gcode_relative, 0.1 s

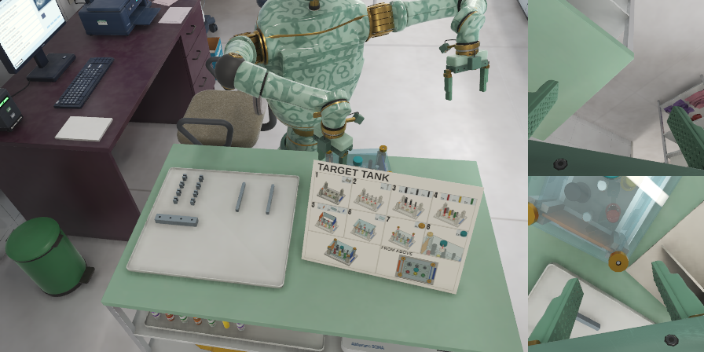R 506 -106 161, 1 -1 -100, 91 41 1, 70. L 428 378 232, 38 0 -92, 0 100 0, 110. Base. Camera 1312 -477 1056, -67 13 -73, 28 96 -8

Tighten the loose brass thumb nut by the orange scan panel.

T1 G91 G1 X-9.4 Y2.1 Z14.0
